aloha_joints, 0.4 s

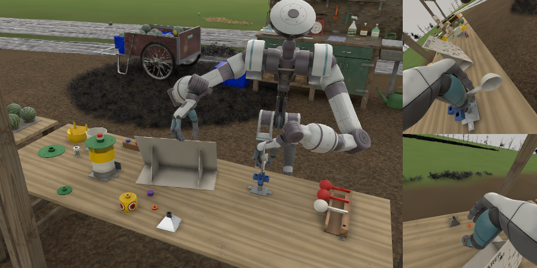R joints 58 57 -23 111 40 -89 79, 746 -421 341, 26 27 -93, 70 -71 -1, 50, tips 21 23 153, 30 93 154, 6 93 154. L joints 58 27 -50 110 71 -79 -34, 550 -63 123, -1 -3 -100, 8 100 -3, 6, tips 21 -44 152, 30 -70 155, 6 -71 154. Torso joints 508. Base. Camera 2161 -46 1085, -87 -19 -45, -22 98 1
[1.006, 0.469, -0.881, 1.913, 1.240, -1.372, -0.588, 0.05, 0.021, -0.044, 0.152, 0.030, -0.070, 0.155, 0.006, -0.071, 0.154, 1.013, 0.993, -0.395, 1.939, 0.691, -1.561, 1.383, 0.42, 0.021, 0.023, 0.153, 0.030, 0.093, 0.154, 0.006, 0.093, 0.154, 0.508, 0.000, 0.000, 0.000]

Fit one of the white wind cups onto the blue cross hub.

[0.998, 0.469, -0.885, 1.905, 1.234, -1.364, -0.598, 0.00, 0.025, -0.070, 0.142, 0.030, -0.052, 0.147, 0.007, -0.063, 0.150, 1.013, 0.993, -0.395, 1.939, 0.691, -1.561, 1.383, 0.42, 0.021, 0.023, 0.153, 0.030, 0.093, 0.154, 0.006, 0.094, 0.154, 0.508, 0.000, 0.000, 0.000]
